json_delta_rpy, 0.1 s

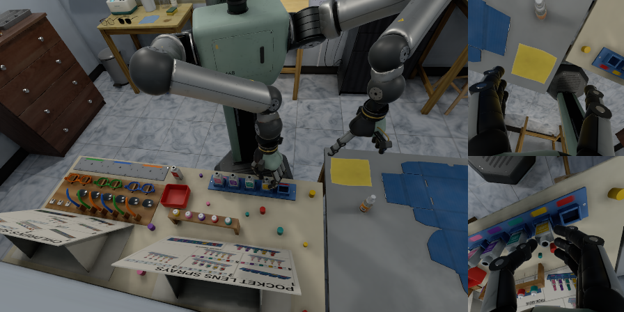R 449 16 852, 13 -5 -99, 58 81 4, 27, tips 0 -23 145, 23 21 146, 0 21 147, -23 21 147. L 445 302 944, 0 0 -100, 0 -100 0, 126, tips 0 76 145, 23 -74 147, 0 -74 147, -23 -74 147. Base. Camera 866 -66 1557, -61 -3 -79, 11 99 -12

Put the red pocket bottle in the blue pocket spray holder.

{"right": {"position": {"x": -0.7, "y": 0.2, "z": 2.2}, "rotation": {"roll": -0.1, "pitch": 0.1, "yaw": 2.5}}}
